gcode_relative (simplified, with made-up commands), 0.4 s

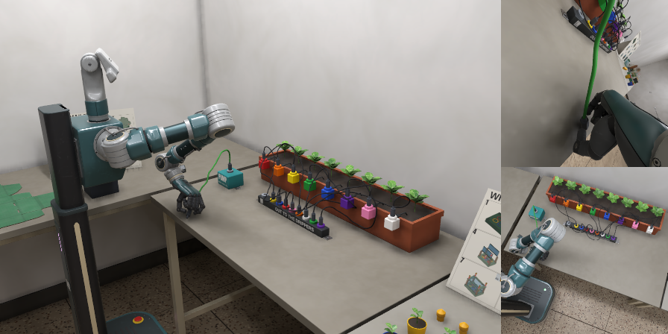R 298 -150 8, -28 -21 -93, 60 -80 0, 17, tips 17 24 106, 17 69 108, 7 43 74, -10 41 66, -21 39 59. Base. Camera -429 -1710 836, 51 79 -35, 83 -56 -4

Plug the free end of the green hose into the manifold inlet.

G91 G1 X-0.4 Y-0.3 Z0.0 A0.3 B-0.4 C-0.5 S12.3
M100 (thumb) 0.0 4.3 0.8
M100 (index) 1.1 -3.9 0.0
